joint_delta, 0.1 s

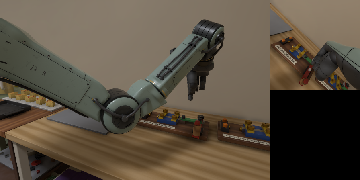R joints 42 47 85 29 -105 -37, 647 -361 176, 0 0 -100, 98 17 0, 0, tips 27 53 96, 23 58 149, 8 52 90, -14 48 80. Torso joints 582. Base. Camera -17 -432 362, 87 43 -24, 44 -90 0

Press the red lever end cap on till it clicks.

R478515494491500520500t500500500i500500500m500500500r500500500 B500500500
